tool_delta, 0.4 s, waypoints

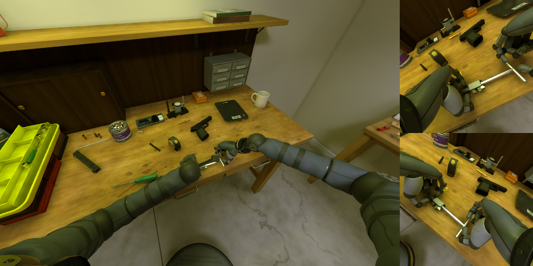R 103 597 393, -21 97 -15, -58 0 82, 12, tips 17 28 107, 17 66 108, 7 44 74, -10 40 66, -21 39 59. L -14 616 352, 23 97 8, 36 0 -93, 12, tips 17 -27 106, 18 -64 108, 7 -44 64, -10 -42 57, -22 -41 52. Head 3 46. Camera 615, 0 72 69, 100 0 0

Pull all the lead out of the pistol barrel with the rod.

R508502526502500491499t500500499i500500500m500500500r500500500l500500500 L505501472498500509506t500503501i499494500m499501509r500501507l500501506
